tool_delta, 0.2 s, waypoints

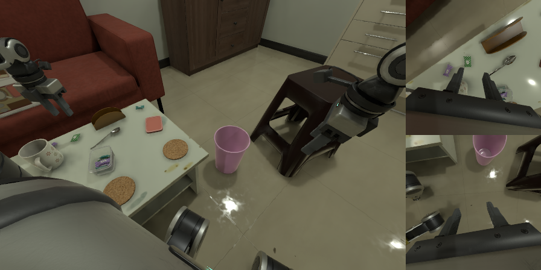R 275 300 250, -13 99 11, 66 0 75, 60. L -515 367 443, 0 100 1, 100 0 -5, 44. Base. Head 28 48. Camera 500, 0 74 67, 100 0 0

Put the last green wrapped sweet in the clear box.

R501499500 L499500500500500500500 B500500501 E499500
